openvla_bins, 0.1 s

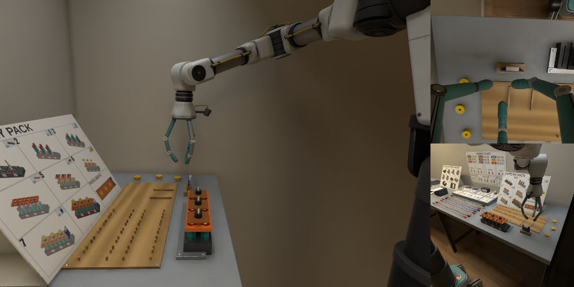R -114 56 838, -4 98 20, -40 17 -90, 35, tips 0 -24 200, 20 12 200, -21 12 199. Base. Camera 351, 5 -98 -21

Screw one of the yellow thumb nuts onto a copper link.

123 127 144 128 102 122 52 128 128 128 128 128 128 128 128 128 128 128 128
